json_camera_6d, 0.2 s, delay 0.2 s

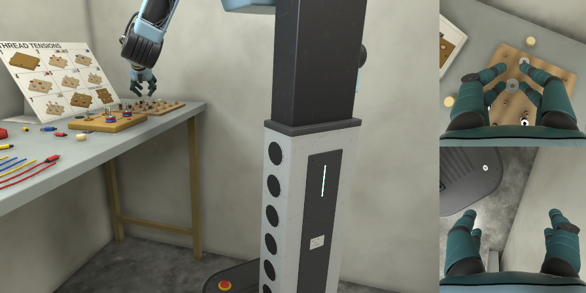R 363 191 1156, -7 86 50, 0 -50 87, 112, tips 19 -66 131, 19 66 131, -19 66 131, -19 -66 131. L -311 -233 1233, -7 53 85, 99 -4 10, 19, tips 19 18 131, 19 -17 131, -19 -19 132, -19 19 132. Base. Camera 1076, -1 -95 -31
{"right": {"position": [0.363, 0.191, 1.156], "rotation": [-0.997, -0.064, -0.031, 0.005, -0.500, 0.866], "gripper": 0.112, "thumb": [0.019, -0.066, 0.131], "index": [0.019, 0.066, 0.131], "middle": [-0.019, 0.066, 0.131], "ring": [-0.019, -0.066, 0.131]}, "left": {"position": [-0.311, -0.233, 1.233], "rotation": [-0.089, -0.848, 0.523, 0.994, -0.041, 0.102], "gripper": 0.019, "thumb": [0.019, 0.018, 0.131], "index": [0.019, -0.017, 0.131], "middle": [-0.019, -0.019, 0.132], "ring": [-0.019, 0.019, 0.132]}, "base": [0.000, 0.000, 0.000]}

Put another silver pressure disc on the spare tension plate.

{"right": {"position": [0.363, 0.191, 1.155], "rotation": [-0.997, -0.064, -0.031, 0.005, -0.500, 0.866], "gripper": 0.112, "thumb": [0.019, -0.066, 0.131], "index": [0.019, 0.066, 0.131], "middle": [-0.019, 0.066, 0.131], "ring": [-0.019, -0.066, 0.131]}, "left": {"position": [-0.350, -0.240, 1.120], "rotation": [-0.188, -0.843, 0.505, 0.972, -0.086, 0.218], "gripper": 0.020, "thumb": [0.019, 0.019, 0.131], "index": [0.019, -0.018, 0.131], "middle": [-0.019, -0.017, 0.131], "ring": [-0.019, 0.017, 0.131]}, "base": [0.000, 0.000, 0.000]}
